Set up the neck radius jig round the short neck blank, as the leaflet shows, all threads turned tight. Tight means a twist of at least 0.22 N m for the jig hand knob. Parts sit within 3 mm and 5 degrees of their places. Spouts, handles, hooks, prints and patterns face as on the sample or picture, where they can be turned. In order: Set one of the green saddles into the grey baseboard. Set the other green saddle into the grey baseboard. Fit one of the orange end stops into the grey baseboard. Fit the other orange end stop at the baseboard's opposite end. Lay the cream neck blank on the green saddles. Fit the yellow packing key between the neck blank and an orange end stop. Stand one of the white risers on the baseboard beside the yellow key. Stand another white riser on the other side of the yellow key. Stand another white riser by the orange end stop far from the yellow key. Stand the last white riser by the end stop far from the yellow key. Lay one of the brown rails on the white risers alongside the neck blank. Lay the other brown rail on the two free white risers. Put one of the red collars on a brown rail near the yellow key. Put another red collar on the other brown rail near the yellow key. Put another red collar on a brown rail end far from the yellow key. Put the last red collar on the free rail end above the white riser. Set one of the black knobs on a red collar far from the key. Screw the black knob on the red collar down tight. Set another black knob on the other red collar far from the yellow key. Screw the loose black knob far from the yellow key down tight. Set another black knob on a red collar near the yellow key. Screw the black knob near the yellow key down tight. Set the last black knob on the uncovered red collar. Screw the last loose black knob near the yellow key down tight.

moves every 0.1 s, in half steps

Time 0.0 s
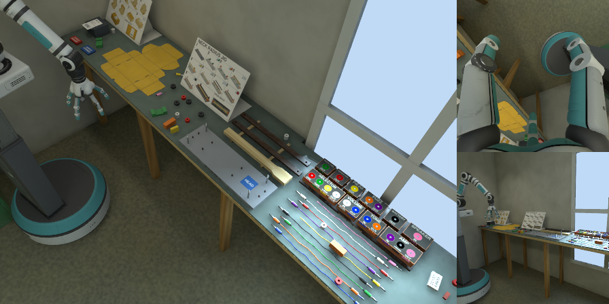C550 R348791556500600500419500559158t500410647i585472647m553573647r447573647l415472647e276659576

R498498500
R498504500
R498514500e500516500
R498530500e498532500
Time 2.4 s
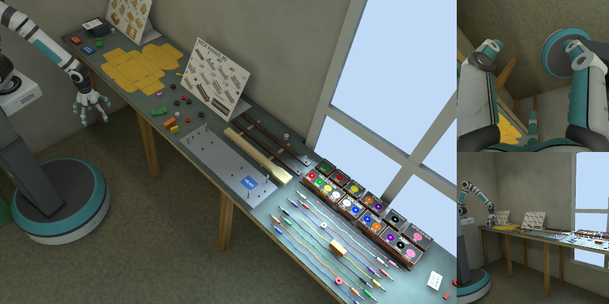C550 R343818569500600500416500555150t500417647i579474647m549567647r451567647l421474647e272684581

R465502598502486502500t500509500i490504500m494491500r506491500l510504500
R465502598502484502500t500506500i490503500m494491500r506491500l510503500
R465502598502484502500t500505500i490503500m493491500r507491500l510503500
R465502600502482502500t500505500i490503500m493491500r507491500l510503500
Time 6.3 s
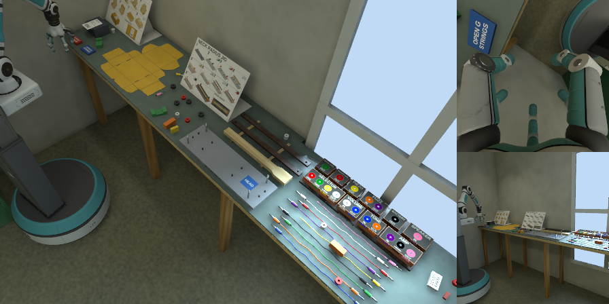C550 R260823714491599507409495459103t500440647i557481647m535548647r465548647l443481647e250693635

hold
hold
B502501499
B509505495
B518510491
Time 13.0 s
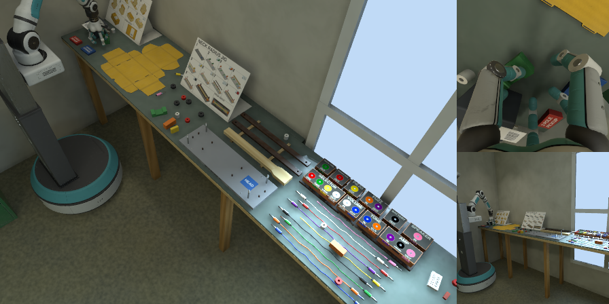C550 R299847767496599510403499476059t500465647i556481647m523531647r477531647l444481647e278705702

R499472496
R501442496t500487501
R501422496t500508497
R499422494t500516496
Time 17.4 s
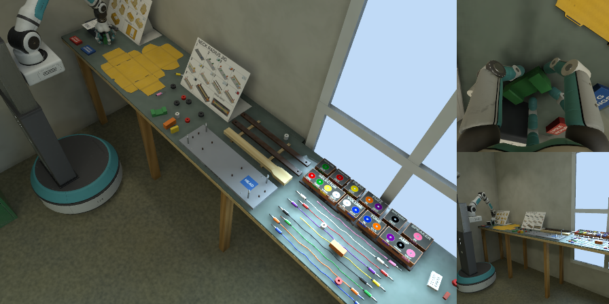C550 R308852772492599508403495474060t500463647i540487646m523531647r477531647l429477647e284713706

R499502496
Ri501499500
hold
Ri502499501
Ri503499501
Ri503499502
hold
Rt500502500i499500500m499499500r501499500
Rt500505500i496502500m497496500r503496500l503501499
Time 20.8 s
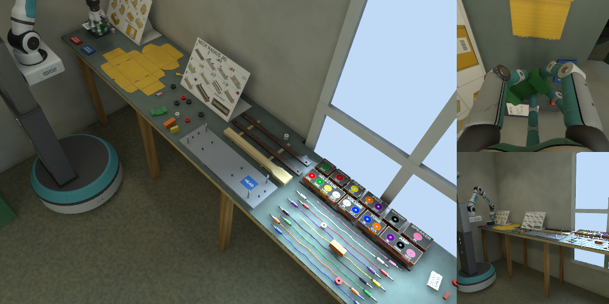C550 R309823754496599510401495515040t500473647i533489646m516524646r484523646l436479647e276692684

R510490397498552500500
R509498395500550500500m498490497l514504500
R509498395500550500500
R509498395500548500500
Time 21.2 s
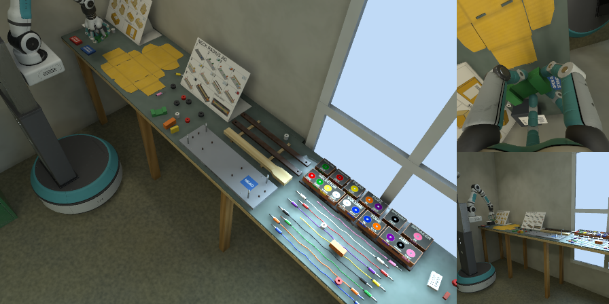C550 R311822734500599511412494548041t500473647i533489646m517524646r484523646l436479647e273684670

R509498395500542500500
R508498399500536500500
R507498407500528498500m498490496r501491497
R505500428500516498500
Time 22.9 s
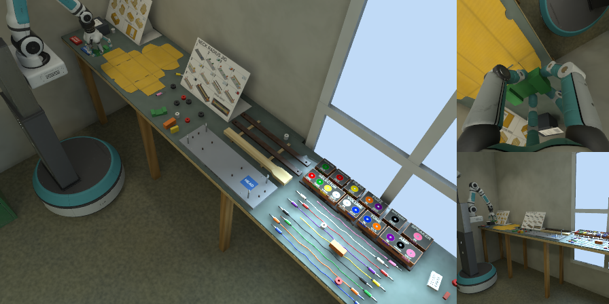C550 R320822700504599511431494572041t500472647i533489646m517524646r483523646l436479647e273680648

B502469500
Ri487502495m500490496r499491497 B502465500
B502462500
B502458500
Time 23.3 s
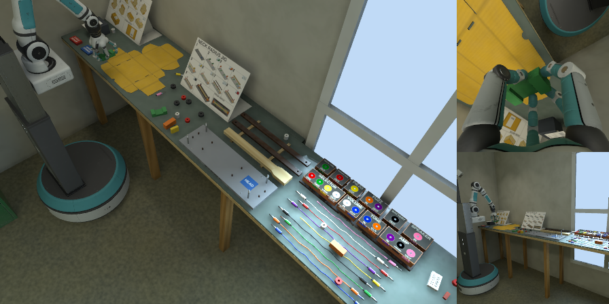C550 R331822689504599511431494572041t500472647i533489646m517523646r483523646l436479647e284680638

B502455500
B502452500
B502448500
B502445500
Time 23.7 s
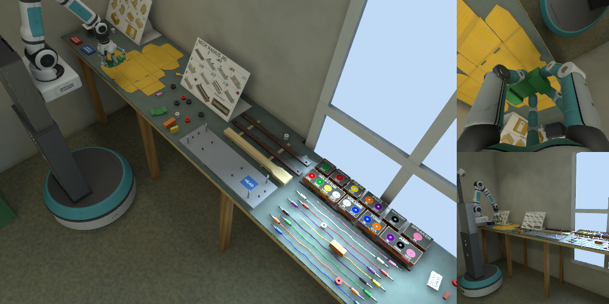C550 R346822674504599511431494572041t500472647i533489646m517523646r483523646l436479647e300680623

B503442500
B503440500
B503438500
B503436500
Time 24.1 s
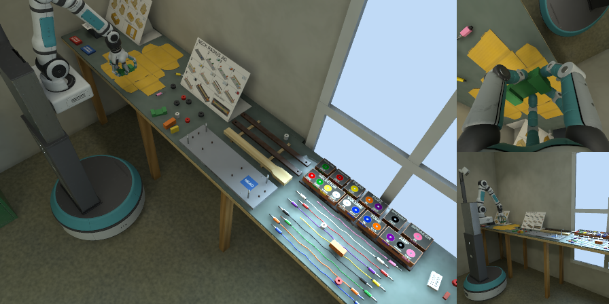C550 R365822655504599511431494572041t500472647i533489646m517523646r483523646l436479647e319680604

B503433500
B503431500
B503430500
Rm500491497r499492498l514503500 B503429500
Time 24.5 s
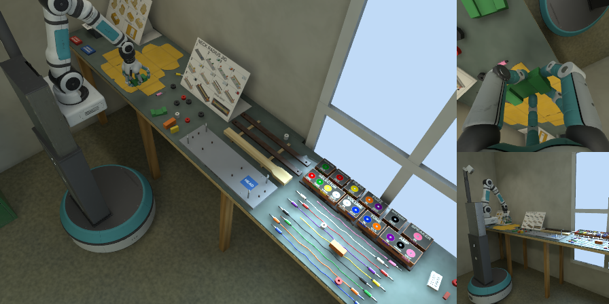C550 R387822634503599511431494572041t500472647i533489646m517523646r483523646l436479647e341680583

B503428501
B504428501
B504427500
B503426500
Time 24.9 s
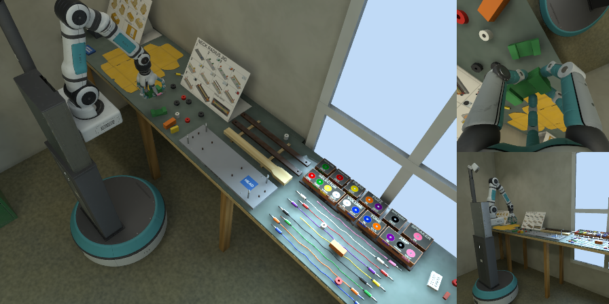C550 R410822612504599511431494572041t500472647i533489646m517523646r483523646l436479647e364680560

B503426500
B503426500
B503427500
B503428500
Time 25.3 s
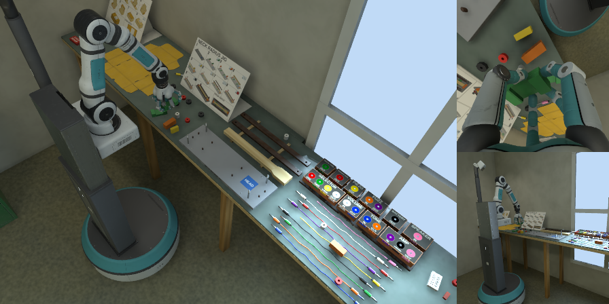C550 R434822588503599511431494572041t500472647i533489646m517523646r483523646l436479647e388680537

B504429500
B504430500
B503431500
B503432500
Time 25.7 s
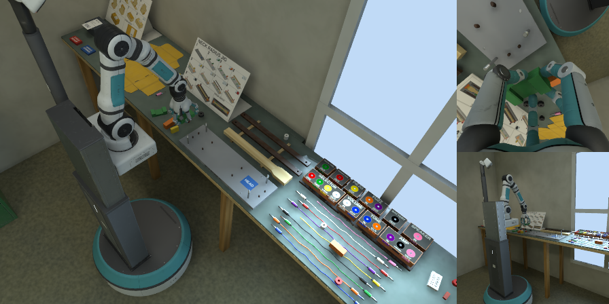C550 R454822569503599511431494572041t500472647i533489646m517523646r483523646l436479647e410680515

B503434500
B503437500
B502439500
B502441500
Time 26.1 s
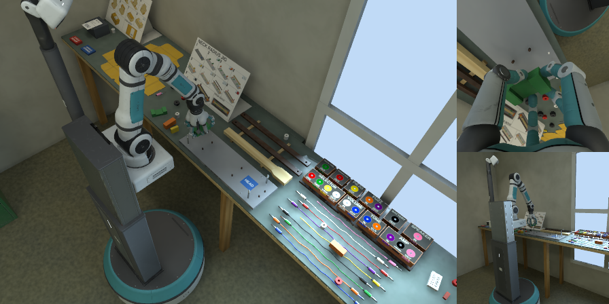C550 R477822547503599511431494572041t500472647i533489646m517523646r483523646l436479647e431680495

B503444500
B503447500
B502450500
B502453500
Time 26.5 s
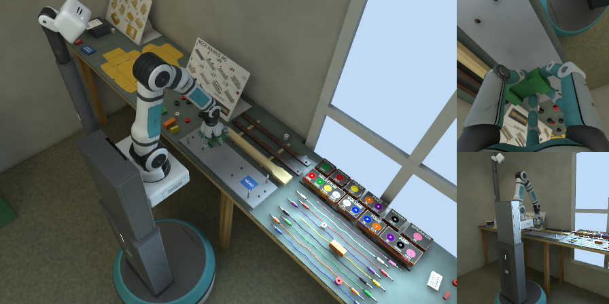C550 R495822530503599511431494572041t500472647i533489646m517523646r483523646l436479647e448680479

B502457500
B502461500
B502464500
B501467500
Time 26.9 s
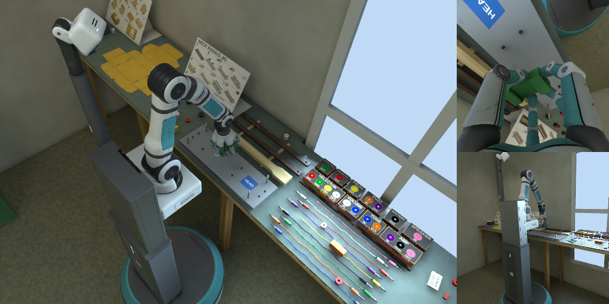C550 R507822517503599511431494572041t500472647i533489646m517523646r483523646l436479647e461680466

Ri487501496m500492498r499493498 B501471500
B501476500
B501480500
B501484500
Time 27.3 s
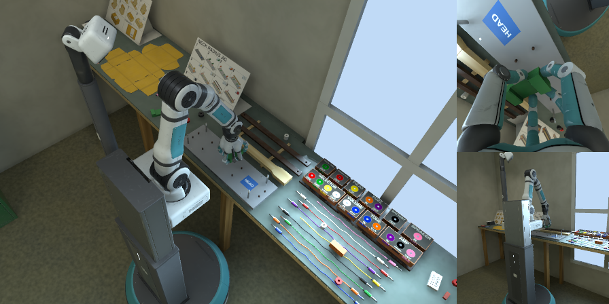C550 R516822509503599511431494572041t500472647i533489646m517524646r483523646l436479647e469680458

B501488500
B500492500
B500496500
hold
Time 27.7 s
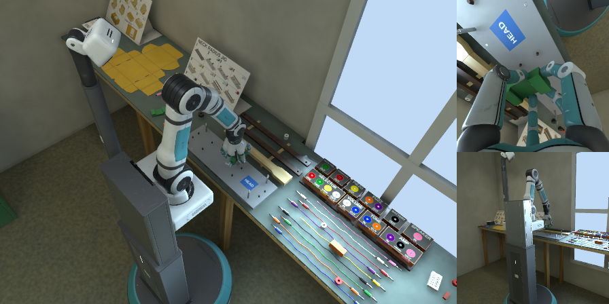C550 R518822507503599511431494572041t500472647i533489646m517524646r483523646l436479647e472680455

hold
hold
hold
R503512491
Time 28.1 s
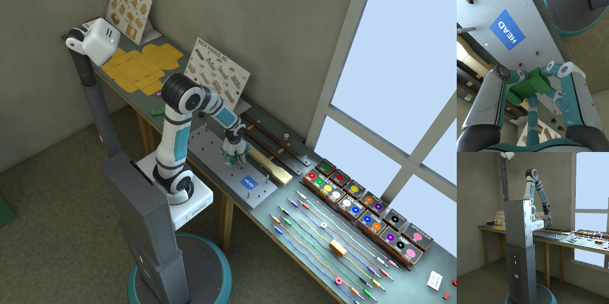C550 R518822507503599511431494572041t500472647i533489646m517524646r483523646l436479647e472680456

R506528489
R504548491
R503562493
R501558496
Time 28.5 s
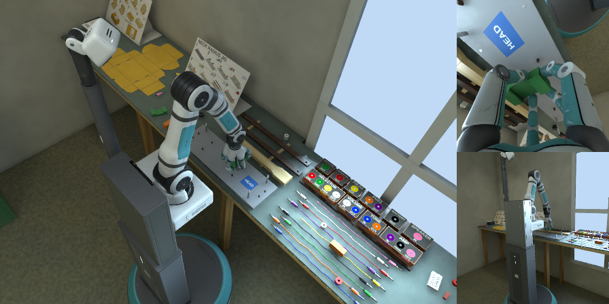C550 R519833505503599511431494572041t500472647i533489646m517524646r483523646l436479647e480682462

R501546496
R499530496
R500520498
R500514498
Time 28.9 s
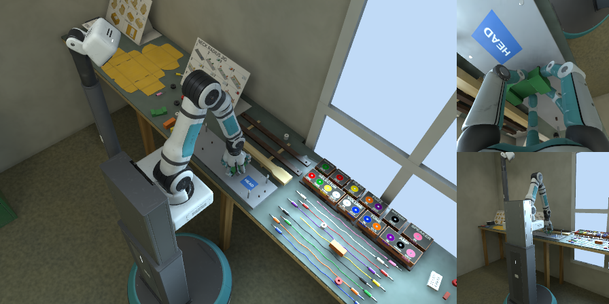C550 R519841505503599511431494572041t500472647i533489646m517524646r483523646l436479647e486686468

R500512498
R500508498
hold
hold
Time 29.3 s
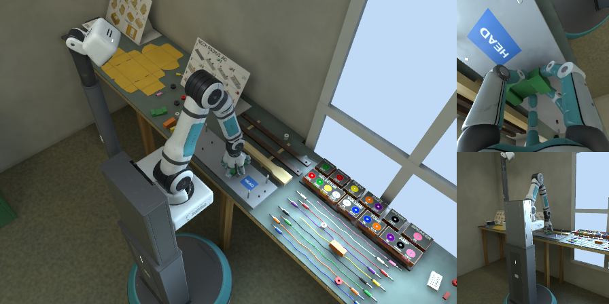C550 R519843505503599511431494572041t500472647i533489646m517524646r483523646l436479647e488687470

hold
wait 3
R501498494i486501495m500491497r500493498
R504498491500502500500
hold
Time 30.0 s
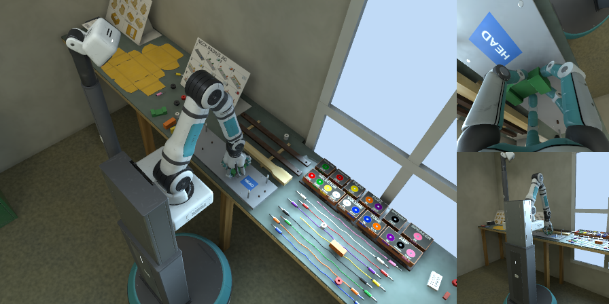C550 R520843504504599511432494573041t500472647i533488646m517523646r483523646l436479647e488687470

hold
hold
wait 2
R499504496500498500500
R499510496
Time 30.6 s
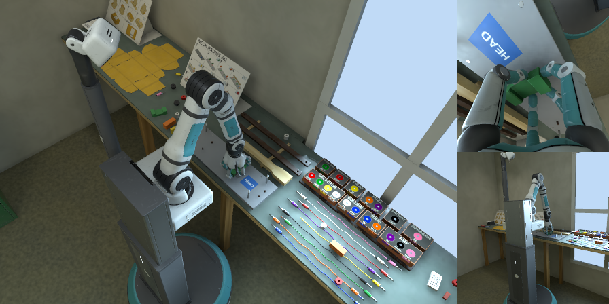C550 R519844504503599511431494572041t500472647i533488646m517523646r483523646l436479647e488687470

R500512498
R500512498
R500514498
R500516498
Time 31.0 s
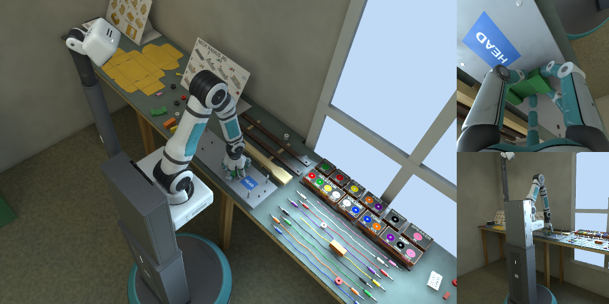C550 R520846504503599511431494572041t500472647i533488646m517523646r483523646l436479647e491689472

R500510498
hold
hold
Rt500497500i502499500m501502500r499502500l496499500
Rt500497499l495498500
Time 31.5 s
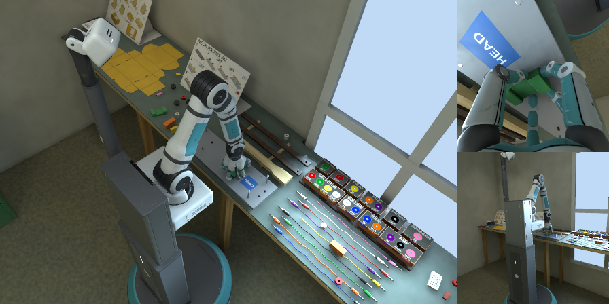C550 R520848504504599511431494572041t500472647i533488646m517524646r483524646l435479647e492690473

Rt500497499i502499499l494498499
Rt500497499i502499499m502501499r498502499l495498499
Rt500495500m502502499l497499500
Rt500495501i504499501m502502500l500500501
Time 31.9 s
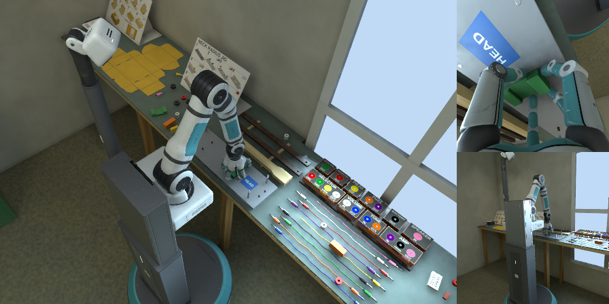C550 R520848504503599511431494572048t500467646i535488645m519526646r482526645l429477646e492690473

Ri505499501m502503501r497503501l500500501
Ri506499501m503504501r497504501
Ri506499501
Ri506499501r498503500
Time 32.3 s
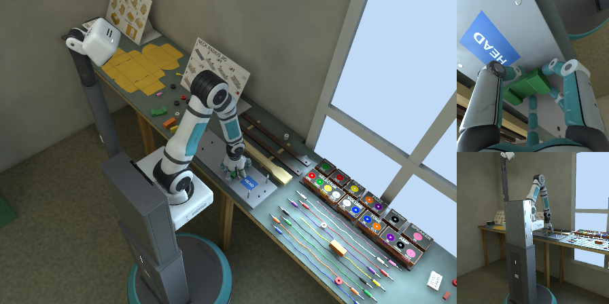C550 R520848504503599511431494572056t500464647i538487645m522529647r479529646l429477647e492690473

Ri506499501r498502500
hold
R499496496i506499501
R500480498
R500456498i505499501
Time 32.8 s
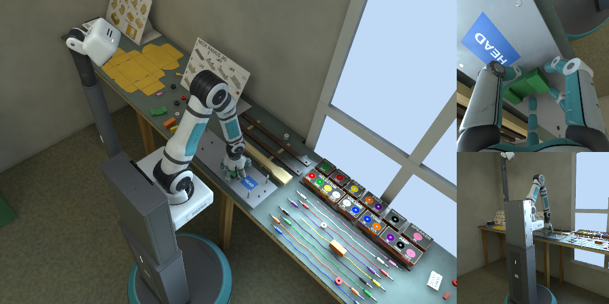C550 R520846504503599511431494572059t500464647i544486646m522530647r477531646l429477647e491689472

R494426503500502500500i500499500m500501500
R488408510i499500500r500500501l499500500
R469414528498504500500t500499500i498500500
R449428546498506502500
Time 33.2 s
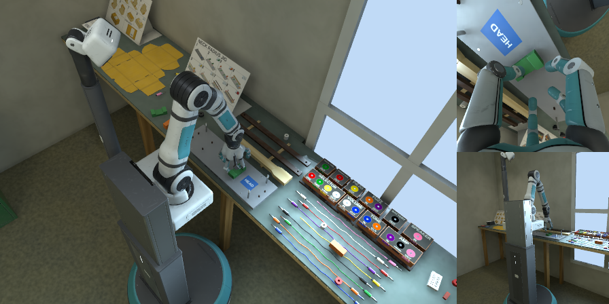C550 R516828508504599510433495574059t500464647i544486646m522531647r477531647l428477647e476681460

R434452563498508502500
R428476572498508502500
R424492575498508502500
R422498575499510504500
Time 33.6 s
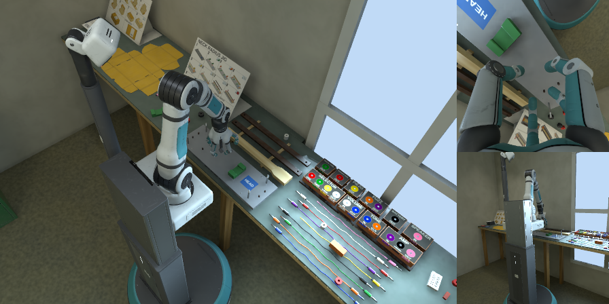C550 R501822523504600508437496578060t500463647i543486647m522531647r477531647l428477647e469680461

R420500576499510504500
R420500576499510504500
R422500575499510504500
R422500575499510504500
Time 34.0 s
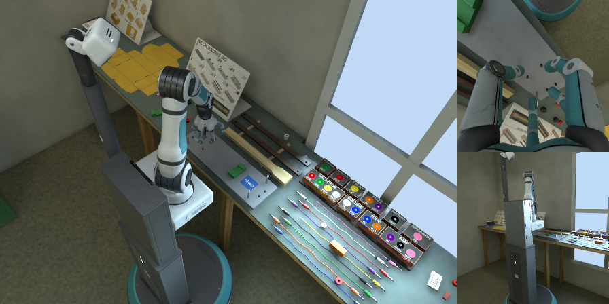C550 R483821540503600506444497583060t500463647i543486647m522531647r477531647l428477647e466682471

R422500575498512502500
R422500575498512502500
R422500575499510504500
R422500575499510504500
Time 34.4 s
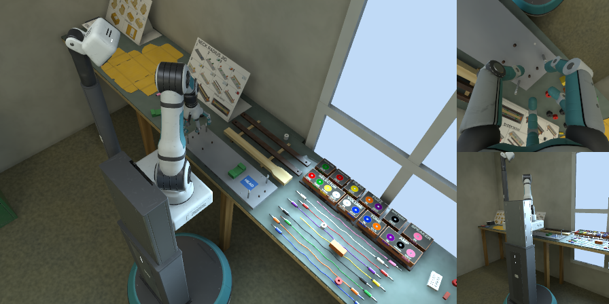C550 R466821557502600504451498587060t500463647i543486647m522531647r477531647l428477647e461687482

R422500575498510502500
R422500573498510502500
R422498573500510502500
R424498573500510502500
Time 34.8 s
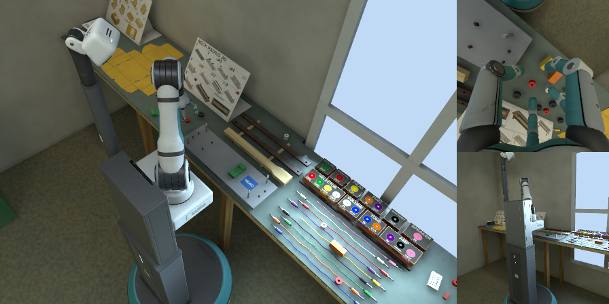C550 R451822573501600502458499591060t500463647i543486647m522531647r477531647l428477647e455695494

R424498573498508502500
R422498573498508502500
R422500573500506502500
R424504573500506502500
